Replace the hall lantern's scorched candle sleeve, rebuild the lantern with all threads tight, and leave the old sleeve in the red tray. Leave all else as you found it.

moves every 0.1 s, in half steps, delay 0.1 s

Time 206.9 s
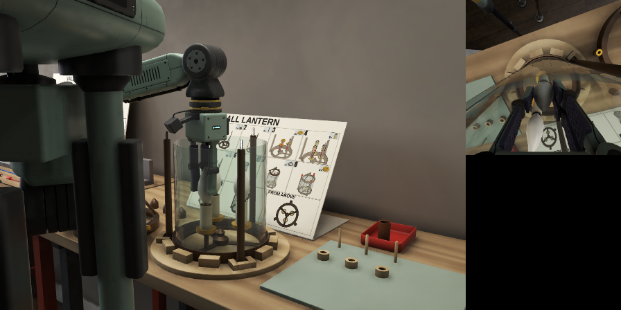C511 R489556461500600500455500589033e407519491

R500500500500526500500
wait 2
R500500500500500500510
R500500500500500500507
hold
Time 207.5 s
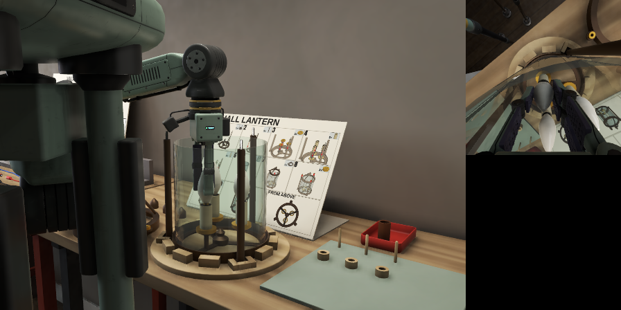C511 R489556461500600500474500597033e406518491

hold
hold
hold
R500500500500492500500
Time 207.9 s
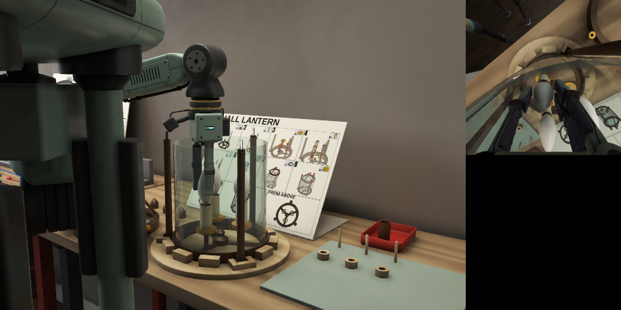C511 R489556461500600500474500597040e406518491

R500500500500454500500
R500500500500412500500e475444466
R500500500500388500500e477446465
R500498500500384500500e492478486
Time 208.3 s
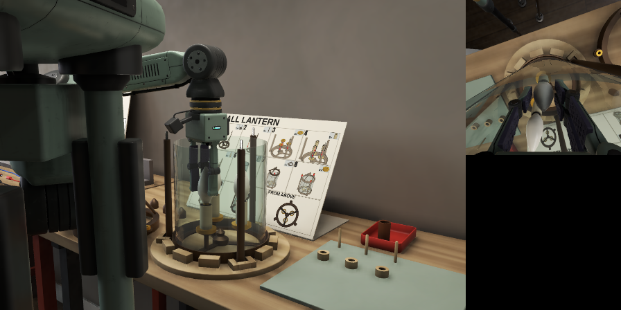C511 R489556461500600500437500578040e404513488

R501500502500382500500e497496497
R501500502500384500500e497496497
R500500500500384500500e498498499
R500500500499382498500e501506504
